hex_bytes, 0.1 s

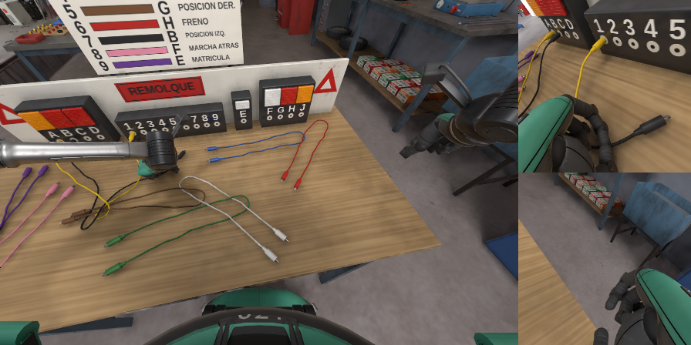R 351 312 312, -17 97 20, 77 0 64, 13, tips 17 27 106, 17 67 107, 6 43 74, -10 40 66, -21 39 60. L -278 453 358, 7 97 24, 95 1 -32, 0, tips 19 -39 106, 21 -52 108, 7 -45 64, -10 -42 58, -22 -42 52. Base. Head 0 46. Camera 451, 0 79 61, 100 0 0

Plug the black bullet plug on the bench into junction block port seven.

800800800800800800DEA800800800800800800800800800800800800800800800800800800800800800DDC7FC83380C7F87CA7FF80080081280080080080080080F800800800800800
